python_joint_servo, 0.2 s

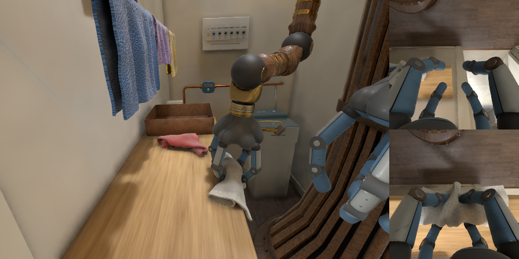R joints -32 9 -21 81 -2 -84 8, 450 152 876, 12 0 -99, 70 71 8, 40, tips 0 -30 176, 29 -1 175, -1 30 175, -34 1 175. L joints 9 -34 22 131 20 -82 -70, 317 409 1004, 31 0 -95, -67 71 -22, 59, tips 0 40 179, 40 0 179, 0 -39 179, -39 0 179. Torso joints 667. Base. Camera 534 632 1202, 3 -93 -36, -100 -2 -3
right.servo_j([-0.553, 0.149, -0.364, 1.408, -0.042, -1.474, 0.133])
right.gripper.move(0.040)
right.move_thumb(0.000, -0.030, 0.176)
right.move_index(0.029, -0.001, 0.175)
right.move_middle(-0.001, 0.030, 0.175)
right.move_ring(-0.034, 0.001, 0.175)
left.servo_j([0.160, -0.600, 0.378, 2.287, 0.345, -1.435, -1.229])
left.gripper.move(0.059)
left.move_thumb(0.000, 0.040, 0.179)
left.move_index(0.040, 0.000, 0.179)
left.move_middle(0.000, -0.039, 0.179)
left.move_ring(-0.039, 0.000, 0.179)
torso.move(0.667)
base.move(0.000, 0.000, 0.000)

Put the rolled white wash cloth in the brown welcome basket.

right.gripper.move(0.038)
right.move_thumb(0.000, -0.030, 0.177)
right.move_index(0.028, 0.001, 0.176)
right.move_middle(0.000, 0.029, 0.176)
right.move_ring(-0.034, 0.000, 0.176)
left.gripper.move(0.060)
left.move_middle(0.000, -0.040, 0.179)
left.move_ring(-0.040, 0.000, 0.179)
